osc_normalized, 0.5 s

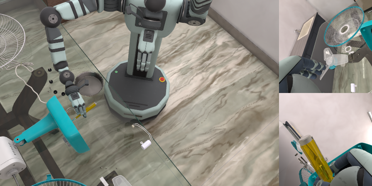R 588 -233 58, 57 37 -73, 61 41 68, 0, tips 13 34 103, 15 40 103, 5 39 52, -9 36 47. L 484 -18 423, 0 0 -100, -100 0 0, 81, tips 13 10 103, 18 -89 104, 3 -89 105, -11 -90 102. Camera 1059 -27 1133, -51 3 -86, -13 99 11

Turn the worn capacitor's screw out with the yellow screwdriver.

[-0.015, -0.011, -0.017, -0.361, 0.384, 0.061, 1.00, 0.000, 0.000, 0.000, 0.000, 0.000, 0.000, 0.000, 0.000, 0.000, 0.000, 0.000, 0.000, 0.000, 0.001, 0.000, 0.000, 0.000, 0.000, -1.00, 0.000, 0.000, 0.000, 0.000, 0.000, 0.000, 0.000, 0.000, 0.000, 0.000, 0.000, 0.000]
